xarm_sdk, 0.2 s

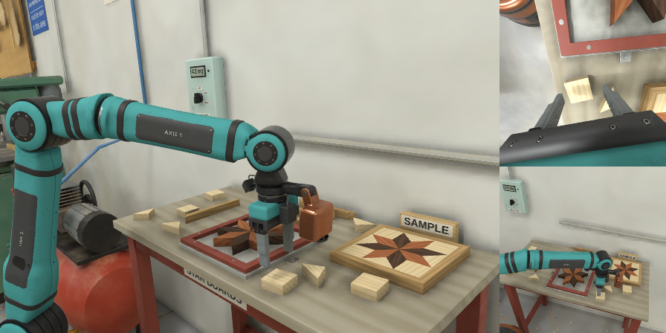R 652 -389 920, 0 1 -100, 84 54 1, 71. Camera 397 -1138 1291, 26 94 -22, 96 -29 -7
arm.set_servo_cartesian([652.4, -389.1, 919.8, 179.7, -0.3, 122.7])
arm.set_gripper_position(550)

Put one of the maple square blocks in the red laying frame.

arm.set_servo_cartesian([649.4, -403.8, 914.3, 179.9, -0.1, 123.3])
